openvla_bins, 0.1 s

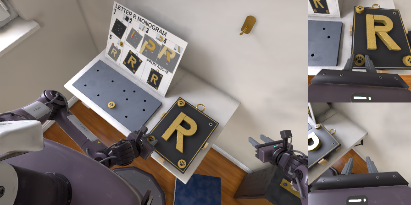R 411 147 814, -12 -26 96, 98 -19 7, 40. L -12 158 882, 44 -8 89, 74 60 -31, 32. Base. Camera 906, -2 -44 -90

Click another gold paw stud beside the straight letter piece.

128 128 128 128 128 128 92 128 127 126 128 128 128 1 128 128 128
